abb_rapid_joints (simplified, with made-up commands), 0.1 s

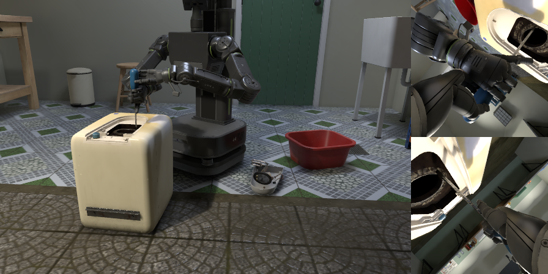R joints 54 5 -71 85 -21 -55 -23, 638 92 507, 94 -32 -6, 31 94 -16, 0, tips 53 82 65, 19 39 47, 4 37 67, -10 35 67, -25 46 70. L joints 38 46 -35 108 92 -30 -130, 597 118 577, 95 -32 1, 31 93 21, 25, tips 13 -21 104, 18 -60 106, 3 -57 105, -11 -54 102, -23 -51 91. Torso joints 229. Base. Camera 1472 1119 779, -76 -57 -31, -60 80 0
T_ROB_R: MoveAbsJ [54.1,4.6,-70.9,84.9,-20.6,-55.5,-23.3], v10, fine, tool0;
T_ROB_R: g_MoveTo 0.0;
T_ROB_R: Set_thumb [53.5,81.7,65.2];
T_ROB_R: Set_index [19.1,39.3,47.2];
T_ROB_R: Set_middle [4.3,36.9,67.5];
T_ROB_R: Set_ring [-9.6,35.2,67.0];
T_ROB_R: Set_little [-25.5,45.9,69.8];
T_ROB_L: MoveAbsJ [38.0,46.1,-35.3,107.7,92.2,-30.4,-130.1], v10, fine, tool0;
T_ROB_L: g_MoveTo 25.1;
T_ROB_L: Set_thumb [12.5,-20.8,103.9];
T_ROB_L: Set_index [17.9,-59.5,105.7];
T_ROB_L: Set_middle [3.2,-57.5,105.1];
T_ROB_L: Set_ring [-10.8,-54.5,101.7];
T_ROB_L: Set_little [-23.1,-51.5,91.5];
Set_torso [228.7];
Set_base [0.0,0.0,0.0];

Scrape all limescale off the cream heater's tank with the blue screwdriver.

T_ROB_R: MoveAbsJ [53.2,8.3,-70.8,89.7,-20.3,-55.9,-24.0], v200, fine, tool0;
T_ROB_R: Set_thumb [53.8,80.8,66.8];
T_ROB_R: Set_index [19.3,41.5,46.4];
T_ROB_R: Set_middle [4.2,36.8,63.5];
T_ROB_R: Set_ring [-9.6,34.4,63.2];
T_ROB_R: Set_little [-25.2,44.3,68.4];
T_ROB_L: MoveAbsJ [40.2,45.3,-38.8,108.3,86.6,-28.7,-125.0], v150, fine, tool0;
T_ROB_L: g_MoveTo 10.2;
T_ROB_L: Set_thumb [12.4,-60.7,83.0];
T_ROB_L: Set_index [16.3,-29.7,92.7];
T_ROB_L: Set_middle [3.6,-45.6,100.6];
T_ROB_L: Set_ring [-10.2,-51.4,100.5];
T_ROB_L: Set_little [-23.2,-51.4,91.5];
Set_torso [227.7];
Set_base [-0.2,0.0,0.0];
